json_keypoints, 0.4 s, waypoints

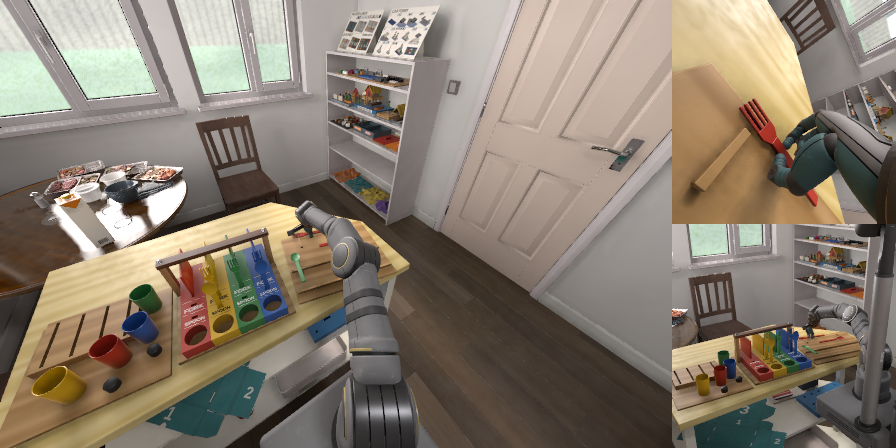R 679 -204 6, -7 -18 -98, 97 -26 -2, 3, tips 15 30 90, 15 53 91, 5 38 54. Base. Head -33 39. Camera 12 111 661, 65 -43 -63, -55 -83 0
{"arm": {"points": [686.5, -182.5, 123.6, 667.6, -201.1, 6.0, 689.6, -207.0, 5.6], "thumb": [15.0, 29.8, 89.7], "index": [14.8, 52.8, 91.5], "middle": [5.3, 37.7, 54.3]}, "base": [0.0, 0.0, 0.000], "head": [-0.583, 0.687]}

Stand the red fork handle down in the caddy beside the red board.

{"arm": {"points": [685.8, -182.5, 135.9, 668.2, -201.4, 18.3, 687.5, -206.6, 17.9], "thumb": [14.5, 30.8, 88.5], "index": [15.0, 49.0, 89.9], "middle": [5.3, 37.7, 54.1]}, "base": [0.0, -0.1, 0.000]}
